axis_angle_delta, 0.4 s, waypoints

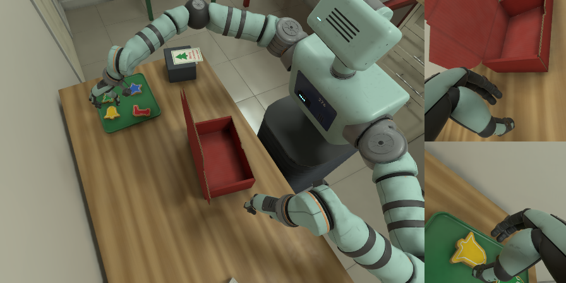R 741 -338 52, -1 0 -100, 96 -29 -1, 49, tips 13 8 104, 17 70 105, 3 71 105. L 470 227 129, -10 13 -99, -62 76 17, 32, tips 13 -16 104, 18 -62 106, 4 -61 106. Base. Camera 680 285 759, -25 -41 -87, -89 44 5

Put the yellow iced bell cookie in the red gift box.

right position: 0.1 0.0 -3.5; rotation: 0.23 -0.97 0.02 0.4; gripper: 5.0; thumb: 0.0 0.0 0.0; index: 0.0 0.0 0.0; middle: 0.0 0.0 0.0
left position: 0.0 0.0 0.0; gripper: 3.3; thumb: -0.1 0.0 0.0; index: 0.0 0.0 0.0; middle: 0.0 0.0 0.0
